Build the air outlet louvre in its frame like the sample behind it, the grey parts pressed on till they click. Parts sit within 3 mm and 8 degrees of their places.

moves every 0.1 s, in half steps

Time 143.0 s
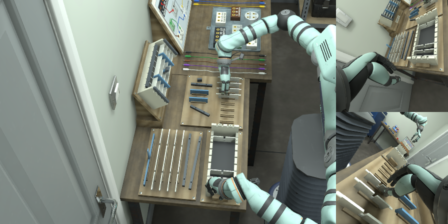C550 R544869588497598481486480403014t513526605i518553605m503552606e614814639 L524833438500600500567500426017t513476605i518446605m504445605e598801380

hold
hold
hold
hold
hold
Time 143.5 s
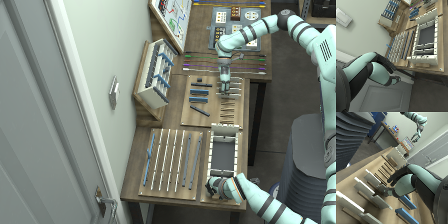C550 R544869588497598481486480403014t513526605i518553605m503552606e614814639 L524833438500600500567500426017t513476605i518446605m504445605e598801380

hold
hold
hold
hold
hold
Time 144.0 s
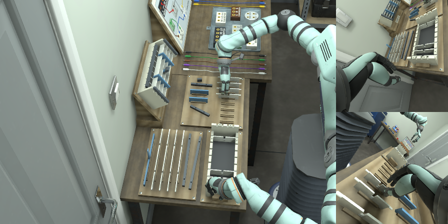C550 R544869588497598481486480403014t513526605i518553605m503552606e614814639 L524833438500600500567500426017t513476605i518446605m504445605e598801380

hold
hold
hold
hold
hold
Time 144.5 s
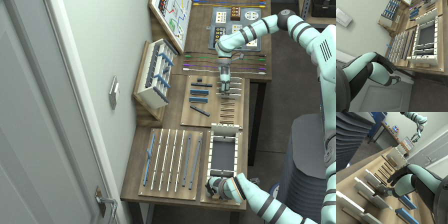C550 R544869588497598481486480403014t513526605i518553605m503552606e614814639 L524833438500600500567500426017t513476605i518446605m504445605e598801380

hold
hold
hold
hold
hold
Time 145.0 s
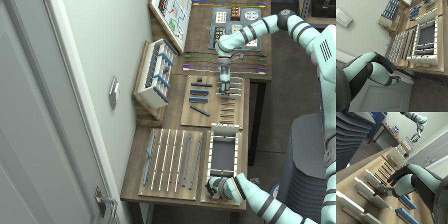C550 R544869588497598481486480403014t513526605i518553605m503552606e614814639 L524833438500600500567500426017t513476605i518446605m504445605e598801380

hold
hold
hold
R501506498t500504500i499497500m500496500
R501516498t500506500i499495500m500494500
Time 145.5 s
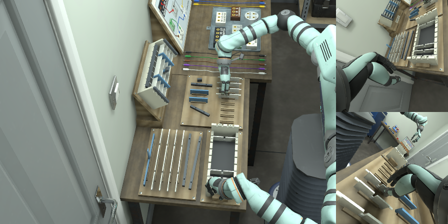C550 R544869588497598481487480403013t513526605i518552605m503552606e614814639 L524833438500600500567500426017t513476605i518446605m504445605e598801380

R500516500499502502500i500495500
R500512500t500505500i500494500m500494500
R502506501t500505500i500494500m500494500
Rt500505500i500494500
Rt500508497i500495498m500496498
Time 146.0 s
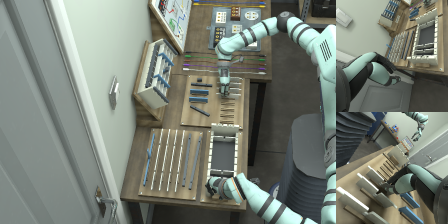C550 R544873588496598480486480403000t513532605i518545606m503545607e614816639 L524833438500600500567500426017t513476605i518446605m504445605e598801380

Rt503525487i499485492m501491494
Rt506538474i498476484m501486490
Rt507540471i498474483m501485490
Ri500473483m501483490
R503492499t506538473
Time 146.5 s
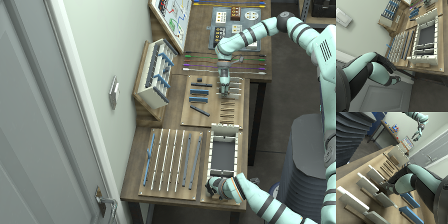C550 R544873588497598480486480403000t513536604i517544605m504545606e614817639 L524833438500600500567500426017t513476605i518446605m504445605e598801380

R503470499e497484501
R501444498m501483489e496468503
R501418494e500460504
R500404482e496458503
R495420453
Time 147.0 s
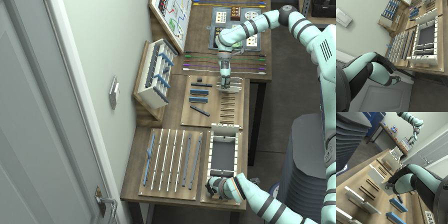C550 R544856586496598480486480403000t513536604i518544605m503544605e615807640 L524833438500600500567500426017t513476605i518446605m504445605e598801380

R491446421499498502500
R488472401
R486490392501500503500
R487496390e439512466
R488498392498500504500e437508461
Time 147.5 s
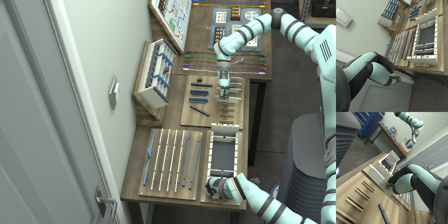C550 R540850560495598481487481403000t513536604i518544605m503544605e601808634 L524833438500600500567500426017t513476605i518446605m504445605e598801380

R486498392498500504500
R486498392500500504500
R486498392
R486498392
R486498392500502504500
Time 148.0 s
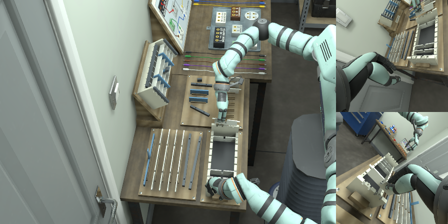C550 R535850530493598482487481403000t513536604i518544605m503544605e583810618 L524833438500600500567500426017t513476605i518446605m504445605e598801380

R488498392
R488498392498500504500
R487504394498500504500e453500413
R488528406500500504500
R491552426
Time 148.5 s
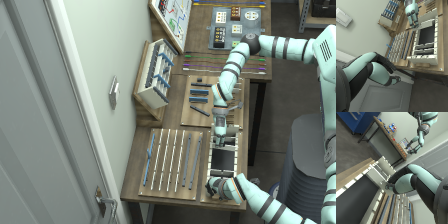C550 R531853500491598482488481403000t513536604i518544605m503544605e569810596 L524833437500600500567500426017t513476605i518446605m504445605e599801380

R494558459
R499552488
R502530501
hold
R502500501
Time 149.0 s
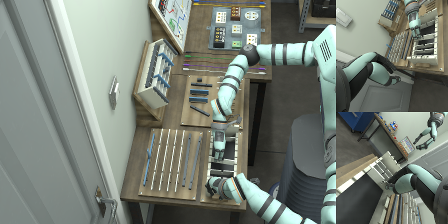C550 R530863495490598482488480403000t513536604i518544605m503544605e569817590 L524833438500600500567500426017t513476605i518446605m504445605e599801380

hold
hold
hold
R503496504
hold
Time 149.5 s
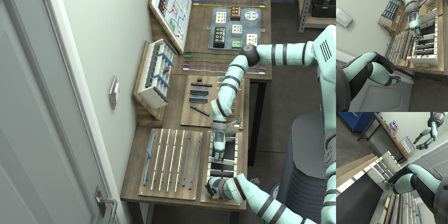C550 R529864495490598482488481403000t513536604i518544605m503544605e569818590 L524833438500600500567500426017t513476605i518446605m504445605e598801380

R503496504
hold
hold
hold
hold
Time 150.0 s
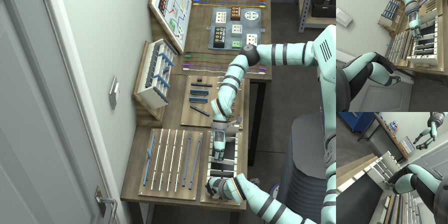C550 R529864495490598482488481403000t513536604i518544605m503544605e569818590 L524833438500600500567500426017t513476605i518446605m504445605e598801380

hold
hold
hold
hold
hold
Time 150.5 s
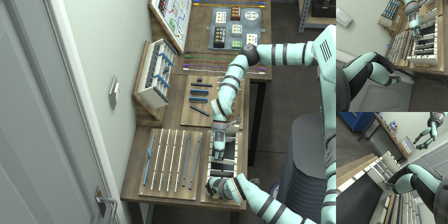C550 R529864495490598482488481403000t513536604i518544605m503544605e569818590 L524833438500600500567500426017t513476605i518446605m504445605e598801380

hold
hold
hold
hold
hold
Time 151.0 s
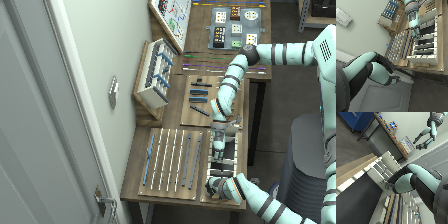C550 R529864495490598482488481403000t513536604i518544605m503544605e569818590 L524833438500600500567500426017t513476605i518446605m504445605e598801380

hold
hold
hold
hold
hold
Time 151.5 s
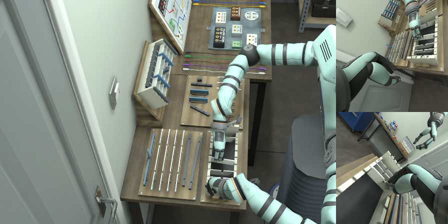C550 R529864495490598482488481403000t513536604i518544605m503544605e569818590 L524833438500600500567500426017t513476605i518446605m504445605e598801380

Rt505537474
hold
hold
hold
hold
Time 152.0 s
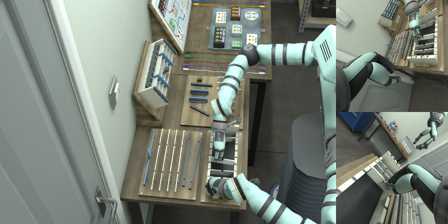C550 R529864495490598482488481403000t513535604i518544605m503544605e569818590 L524833438500600500567500426017t513476605i518446605m504445605e598801380

hold
hold
hold
hold
hold
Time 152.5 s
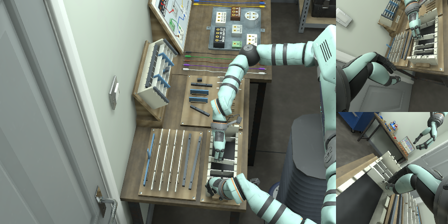C550 R529864495490598482488481403000t513535604i518544605m503544605e569818590 L524833438500600500567500426017t513476605i518446605m504445605e598801380

hold
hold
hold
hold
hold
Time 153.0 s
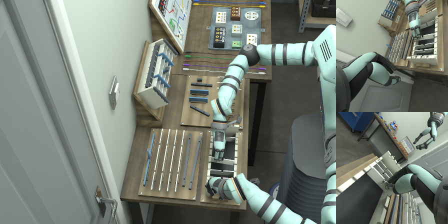C550 R529864495490598482488481403000t513535604i518544605m503544605e569818590 L524833438500600500567500426017t513476605i518446605m504445605e598801380

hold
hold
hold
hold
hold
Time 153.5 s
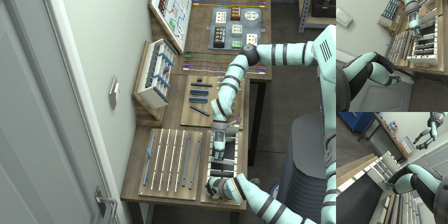C550 R529864495490598482488481403000t513535604i518544605m503544605e569818590 L524833438500600500567500426017t513476605i518446605m504445605e598801380

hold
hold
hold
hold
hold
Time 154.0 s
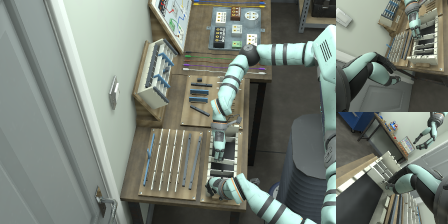C550 R529864495490598482488481403000t513535604i518544605m503544605e569818590 L524833438500600500567500426017t513476605i518446605m504445605e598801380

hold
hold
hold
Rt504537474m501483488
hold
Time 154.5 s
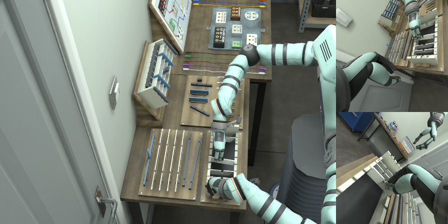C550 R529864495490598482488481403000t513535604i518544605m503544605e569818590 L524833438500600500567500426017t513476605i518446605m504445605e598801380

hold
hold
hold
hold
hold
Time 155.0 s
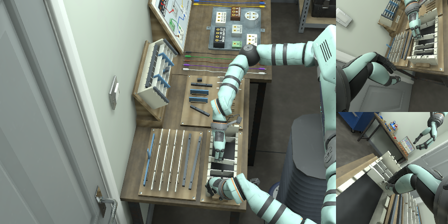C550 R529864495490598482488481403000t513535604i518544605m504544605e569818590 L524833438500600500567500426017t513476605i518446605m504445605e598801380

hold
hold
hold
hold
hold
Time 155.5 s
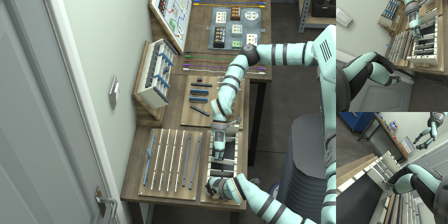C550 R529864495490598482488481403000t513535604i518544605m504544605e569818590 L524833438500600500567500426017t513476605i518446605m504445605e598801380

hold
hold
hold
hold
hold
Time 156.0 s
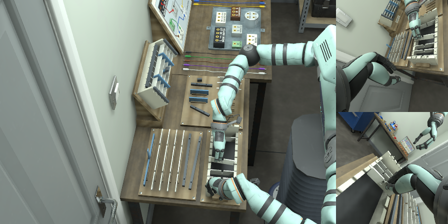C550 R529864495490598482488481403000t513535604i518544605m504544605e569818590 L524833438500600500567500426017t513476605i518446605m504445605e598801380

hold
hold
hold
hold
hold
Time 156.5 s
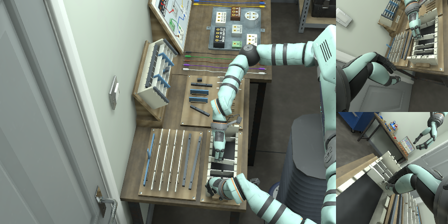C550 R529864495490598482488481403000t513535604i518544605m504544605e569818590 L524833438500600500567500426017t513476605i518446605m504445605e598801380

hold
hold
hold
R503500499502494501500
R504502497504490502500
